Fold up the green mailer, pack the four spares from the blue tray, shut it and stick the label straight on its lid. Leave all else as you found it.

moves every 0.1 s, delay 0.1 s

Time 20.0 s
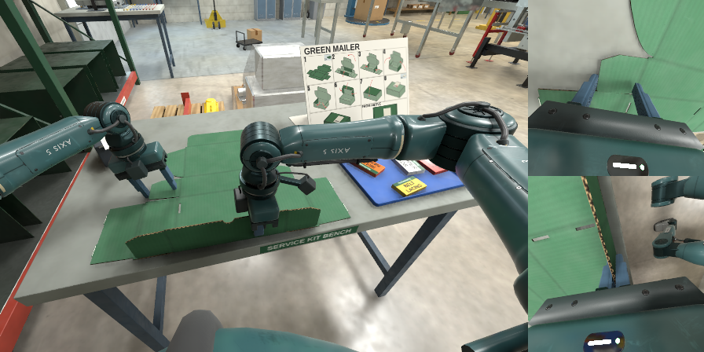C542 R497602321496600500521501402003e574544320 L432607356517598505596482522057e399549282

R497500500 L503500499500500499494
hold
L505500499500500499494
hold
L506500499499500498494
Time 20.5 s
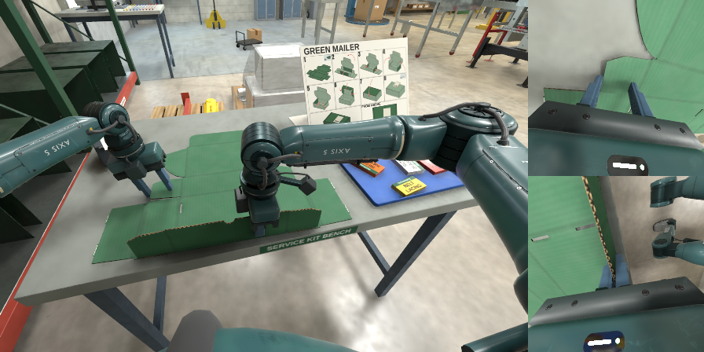C542 R497603321496600500520501402003e574544320 L431607356516598505596483522047e399549282

hold
L507500499499500498494
hold
L508500499500500498494
hold
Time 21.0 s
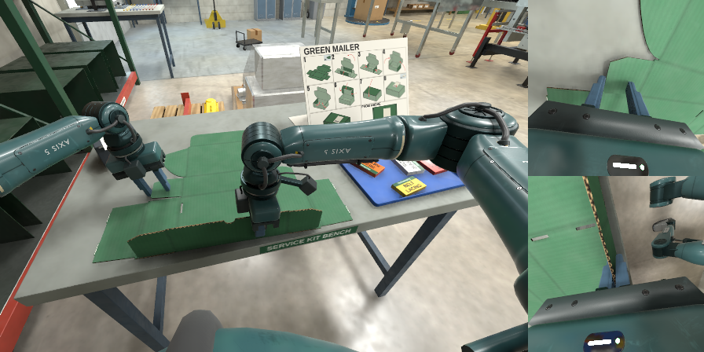C542 R497603321496600499520500402003e575544320 L430607356516599505596483522033e399549282

R495500501501498501510 L508499499499501496540
R495500502501498501509 L503491500500503492540
L495481501501505488540
R500500500 L487471501502503487540
R501501499 L490467502502501488534
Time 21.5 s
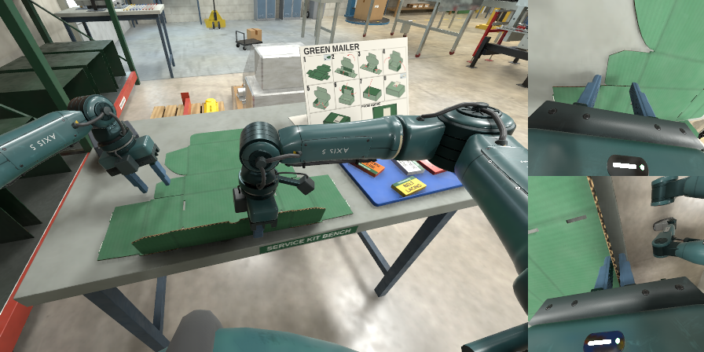C542 R496602321495600500522501402012e574544320 L429600357530595506594470517061e397548280

R503505500499501499500 L491465502502500489500
R504509500499502497500 L492466502502500489500
R505512500499502496500 L492473502501500489500
R505514499499502497500 L495481502501500490500
R504511499 L498491501501500494500
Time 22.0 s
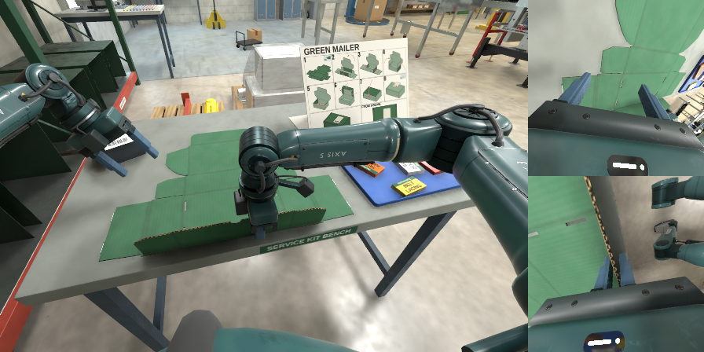C542 R497606322498600501519501402013e573545320 L425584358548587509586451516086e394544279

R503507498498501499500 L499497500
hold
R501503499498500499496 L500501500500500500500
hold
R501502499499500500497
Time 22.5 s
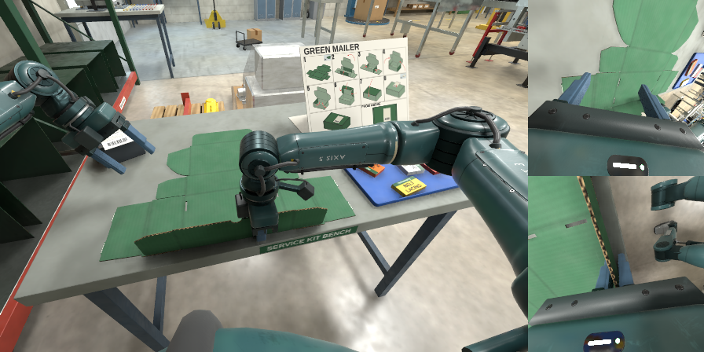C542 R498607322499600500519500402008e573546320 L425584358550586509585449515086e393545278

hold
R501502499499501500497
hold
hold
hold
R498498499499499502500 L500500498500499500500
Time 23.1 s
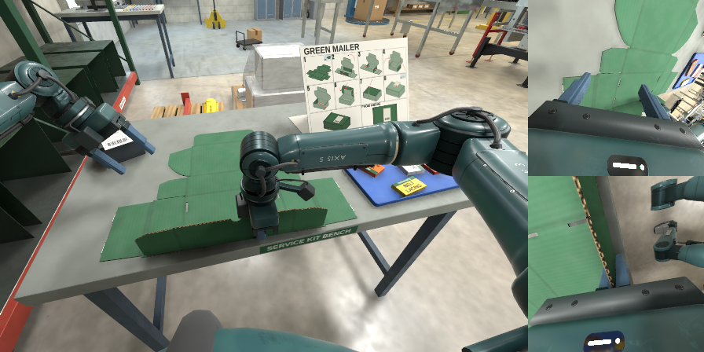C542 R498607322499600500519500402003e573546320 L425584358550586509585449515086e393545278

R496494499498498505504 L499500495500498500500
R495491498498497507500 L499500493500497500500
R495491498498497507500 L500499494
R495492498498497507500 L500500494500498500500
R495493499498498506500 L500500494500498500500
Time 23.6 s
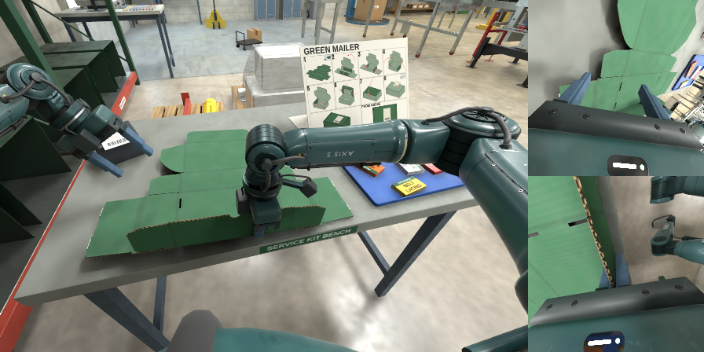C542 R496603321490599498523500403003e577546319 L425584355549586511584449519086e389545274

R497495499498499504500 L499500496500498500500
hold
hold
hold
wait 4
R496500499 L501517500
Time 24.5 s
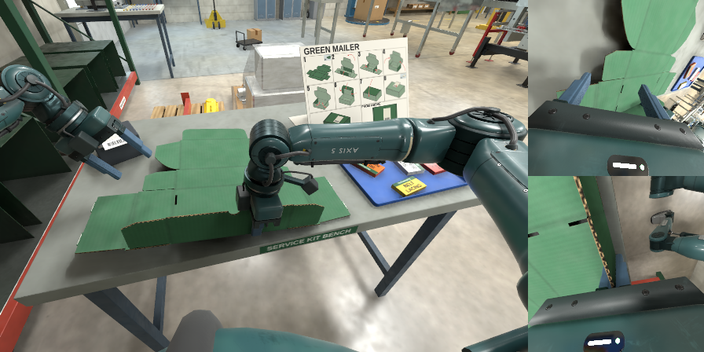C542 R495602321487599497524500403003e577545319 L425584354549586512584449520086e388546273

R493499498 L502535500
R491498497 L502544499
R491498497 L505540500
L518526504
L530512507500500501494
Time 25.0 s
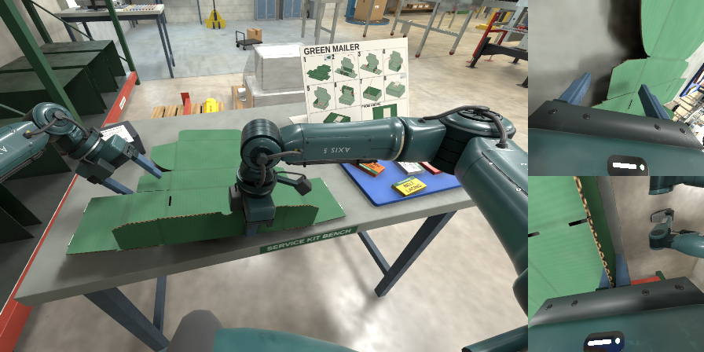C542 R492601320487599497524500403003e574545320 L428602354549586512584449520086e390554273

R500504500500499499500 L525505506499500505500
R499508500501499496500 L511507503497500511494
R498511499501500495500 L502508501496500515494
R498511499501499495500 L502508500495500517494
R498511499501499496500 L503507501495500518494
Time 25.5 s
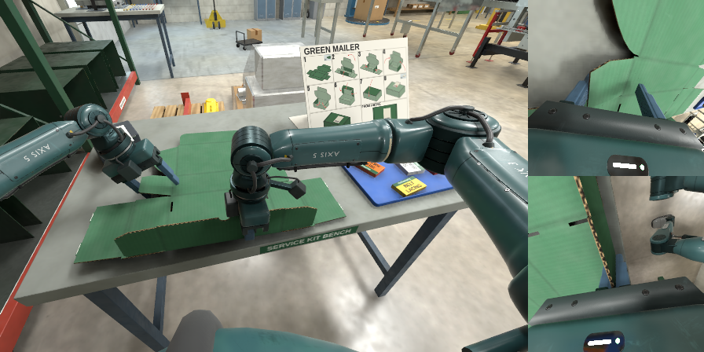C542 R491605319496600499523500403003e569546321 L435606356531595507592469522072e397551280

R498510500500499496500 L503506503496500519494
R499506499 L504504504496500519494
R500503499 L504502504496500517494
R500503499500498500500 L507500505497500511494
L509497506499500504494
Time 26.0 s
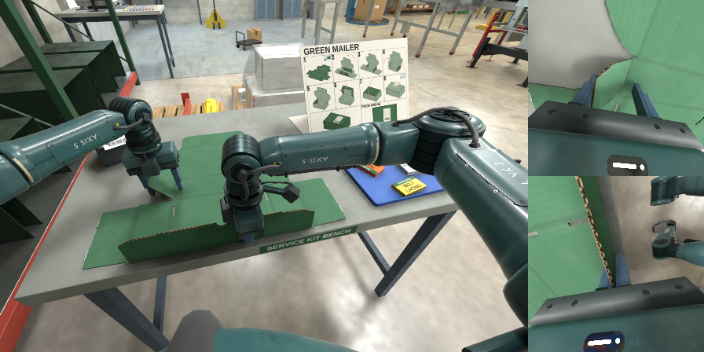C542 R491607320499600500523500403003e566546322 L436607358501600500597499523057e408546288

L507490506498500500494
L502483505496500499494
L500478505495500499494
L500479504496500499494
L500487502498500499494
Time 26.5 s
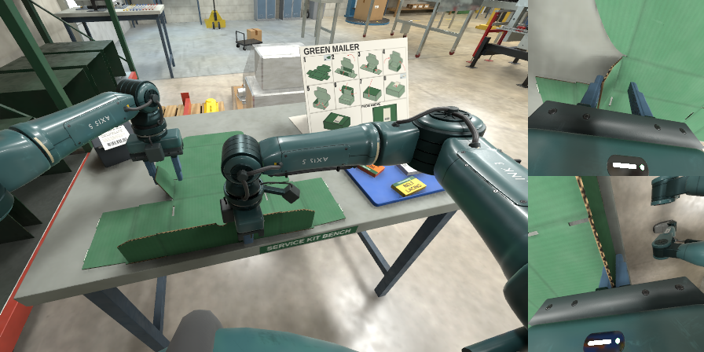C542 R491607319499600500523501403003e566546321 L438598360502600494597499523042e416542291

L500495501499500500494
L499500500499500500494
L500501500500500500494
L500501500500500500494
L500501500500500500494
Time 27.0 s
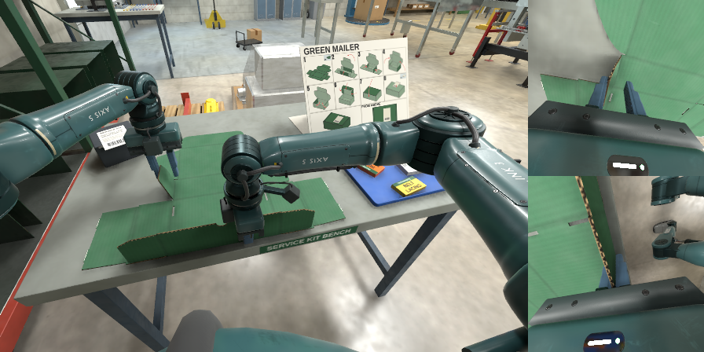C542 R491607320499600500523501403003e567546322 L438597360503600493597499523028e416541292

L500500500500500500494
L500501500500500500494
L500501501500500500494
L500501501500500500494
L500501501500500500494
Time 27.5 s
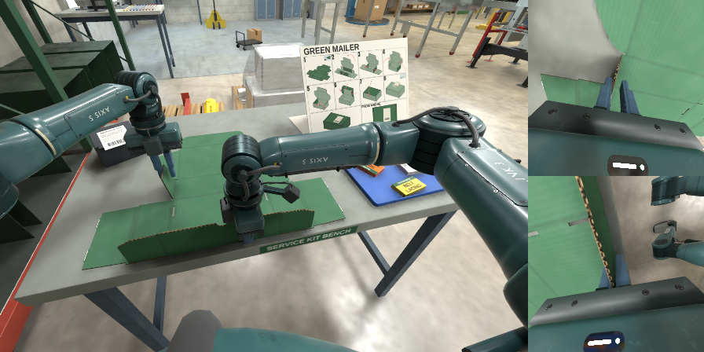C542 R491607320499600500523501403003e566546322 L438597360503600493597499523013e416541292

L500501500500500500496
L500500500500500500497
hold
R500503500 L500500500500500500497
hold
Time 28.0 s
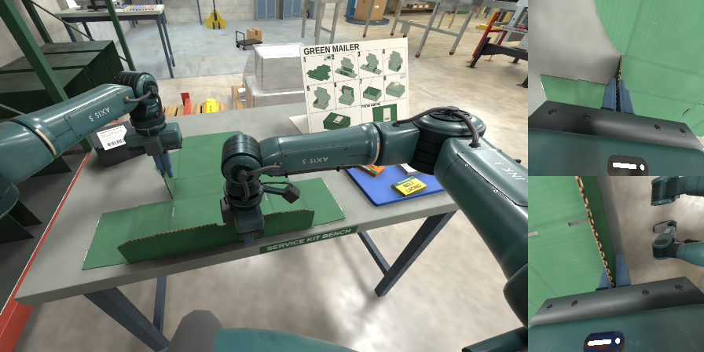C542 R491607320499600500523501403003e566546322 L438597360503600493597499523003e416541292

hold
L500500501500499500504
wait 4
R500501500499499499510
R500499500499499499509
hold
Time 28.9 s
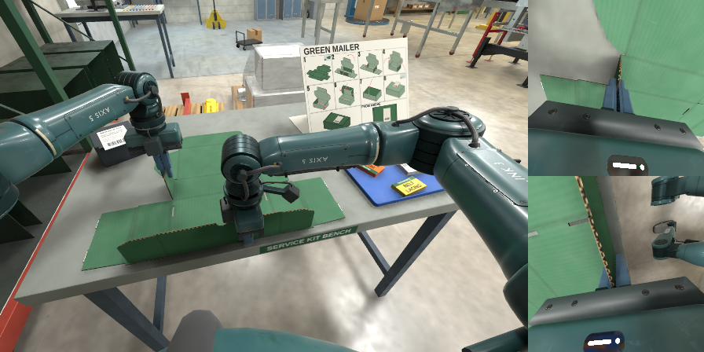C542 R491607319500600500524500403012e566546321 L438597360502600493597499524002e416541292

R502498501
R508499502
R514500503
R512503502
R507506501
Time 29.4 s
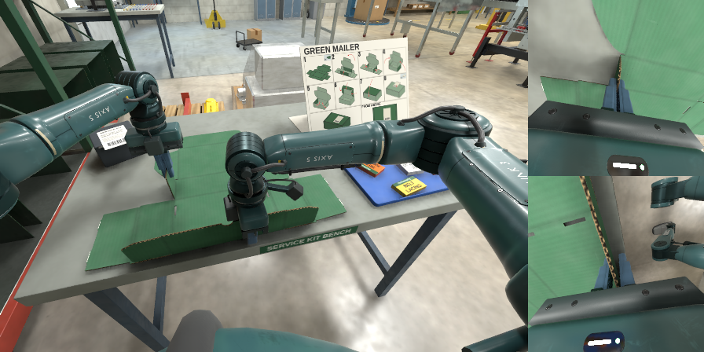C542 R494606321499600500524500403013e570546321 L439597360504600493597498525003e416541292

R503505499
hold
R502502499499500500496
hold
R502502498499500499497
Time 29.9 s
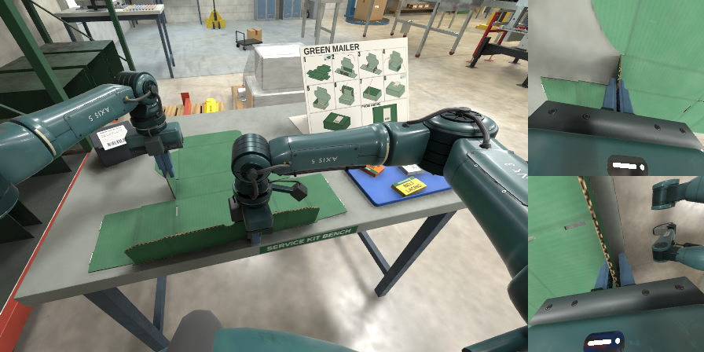C542 R494607321498600501525501403008e570546321 L439597360505600493597497524003e416542292

R502502498498500499497
R503502498 L495501501500501502500
R503502498498501499497
L495501501
hold
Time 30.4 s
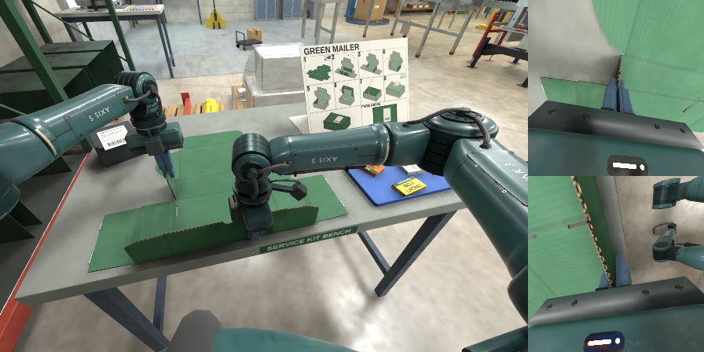C542 R494607321498600500525501403003e570546321 L439597360505600493597497524003e416542292

R503502498499501499504
hold
hold
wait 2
R495502495
R489502494 L495500500
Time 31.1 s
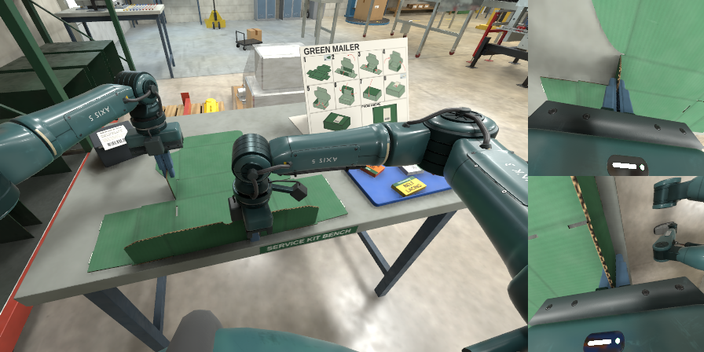C542 R493607321498600501524501403003e569546321 L439597360504600493597497524002e416542292

R490502495 L498495493502500502500
L503490484503500501500
L507489478503500500500
R498502501500500499500 L510491474501501499500
L512495472500502498500
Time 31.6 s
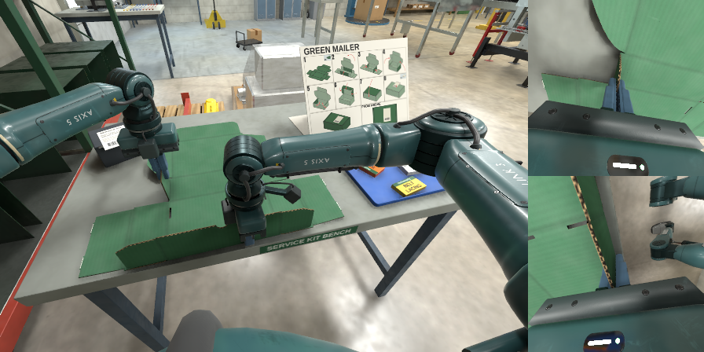C542 R491607319499600498525499403003e567547321 L438593353499600501597501525003e404540286

L512498471499502498504
L512502472499502498500
L512505473500503498500
L512509474500503498500
L511512474500503498500
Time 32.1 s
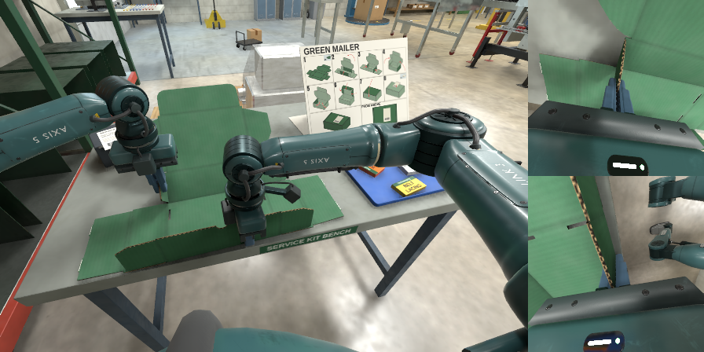C542 R491607318499600498526498403003e567547321 L441594342498600507597500526003e395541280

L511514476500503498500
L511517477499503498500
L510520480499503498500
L510522483499503498500e495506495
L508520488499502498500e498507497
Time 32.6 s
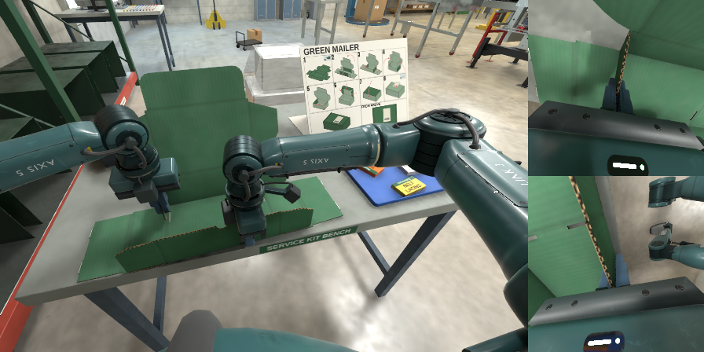C542 R491607319499600498526498403003e567547322 L444600333497599512597500525004e390543276

L506517494e500507499
L504516496
L505514496
L504511496
hold
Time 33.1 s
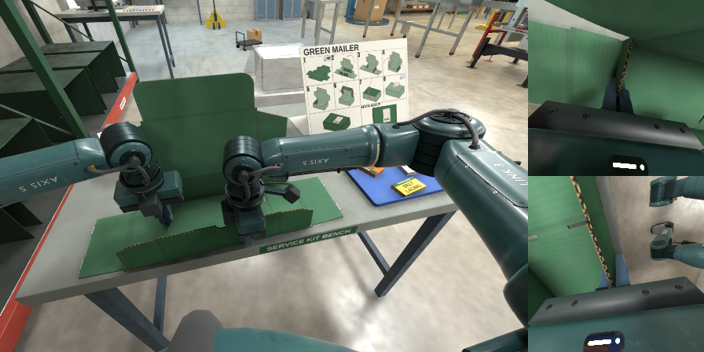C542 R491608319499600499525499403003e567547322 L444605331497599513597500525003e390545275

hold
R499502502501501499519
hold
R499501502500501499500
hold
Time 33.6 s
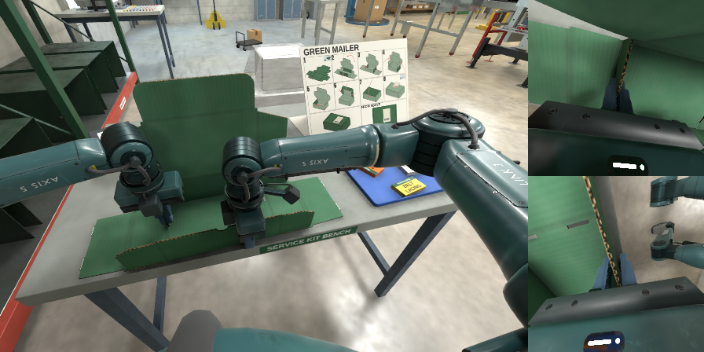C542 R491608319499600499525499403022e566547322 L445605331497599513597500525003e390545275

hold
hold
R501494502501500500500
R504480503504500501500
R506469504506499502500
R506465504507498502500
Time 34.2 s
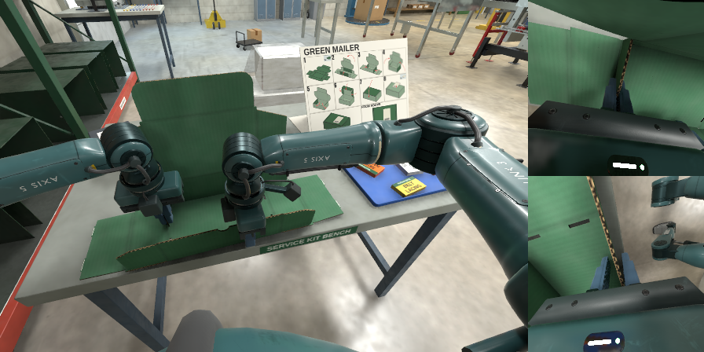C542 R492602320498600503525504403022e569543321 L445605331498599512597499525003e390545275

R503472512505499501500
R496483524
R492496532 L502508498498502500500
R491506531 L501508497
R493509522 L501508497
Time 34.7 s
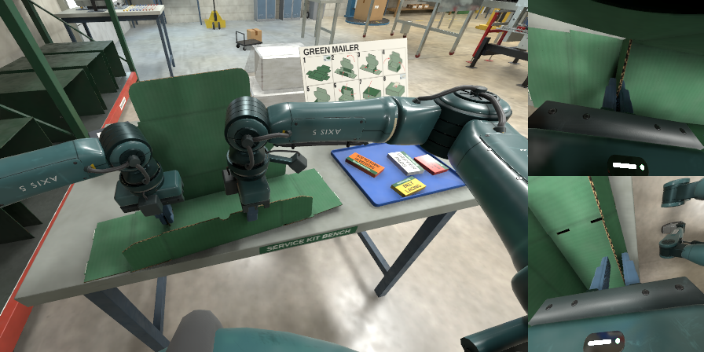C542 R492593330497600509526509404022e568539322 L445605331498599512597499525003e390545275

R497506511
R498502504
hold
R499501502
hold
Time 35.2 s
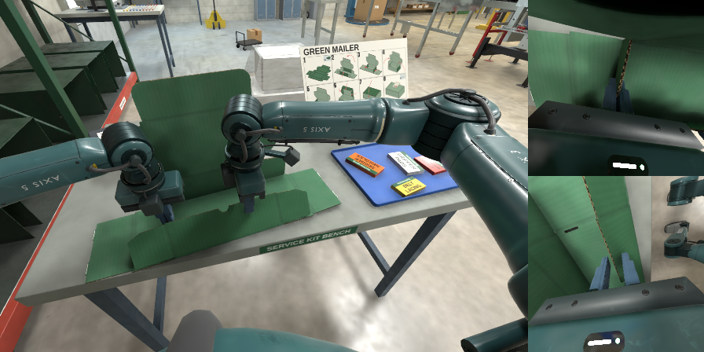C542 R491595334497600509526509404022e567540322 L445605331498599512597499525003e390545275

R500503508501497500500
R502506520501493500500
R503508524500492500500
R501509517
R499509509
